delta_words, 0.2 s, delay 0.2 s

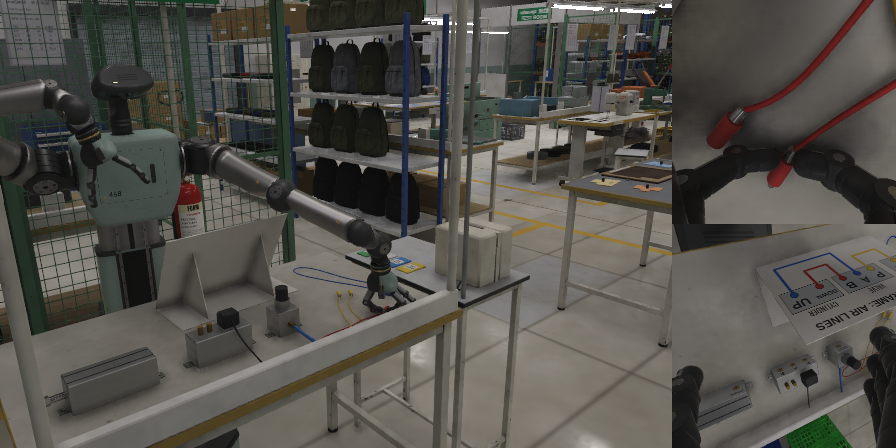R -605 334 1466, 30 94 17, 82 -35 46, 126, tips 0 -75 145, 23 74 147, 0 74 147, -23 74 147. L 133 753 1526, 10 99 12, -98 7 18, 8, tips 0 15 128, 23 -97 134, 0 -10 129, -23 -99 132. Base. Camera 754, -1 29 96, 100 2 0

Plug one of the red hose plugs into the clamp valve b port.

R right 0 L up 1 away 1 tipaway 0 close 8t500494498i500507506m500508497r500510507 B500500500
